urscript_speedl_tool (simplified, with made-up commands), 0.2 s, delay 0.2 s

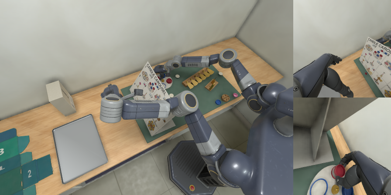R 122 921 734, 0 100 -1, -94 0 34, 36, tips 15 21 124, 23 73 125, 6 72 125, -10 42 56, -22 42 51. L -102 594 341, 14 97 18, 45 10 -89, 96, tips 15 12 123, 21 -106 124, 4 -106 125, -13 -107 122, -28 -104 102. Base. Camera 981, 3 86 51, 100 -4 0

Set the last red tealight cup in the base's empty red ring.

right: speedl(in_tool([0.000, 0.001, 0.002, 0.00, 0.00, 0.00]), a=5)
right: rq_move(198)
right: set_thumb([0.000, 0.000, 0.000])
right: set_index([0.000, 0.000, 0.000])
right: set_middle([0.000, 0.000, 0.000])
right: set_ring([0.000, 0.000, 0.000])
right: set_little([0.000, 0.000, 0.000])
left: speedl(in_tool([0.000, 0.000, 0.000, 0.00, 0.00, 0.00]), a=5)
left: rq_move(0)
left: set_thumb([0.000, 0.000, 0.000])
left: set_index([0.000, 0.000, 0.000])
left: set_middle([0.000, 0.000, 0.000])
left: set_ring([0.000, 0.000, 0.000])
left: set_little([0.000, 0.000, 0.000])
set_base([0.000, 0.000, 0.00])
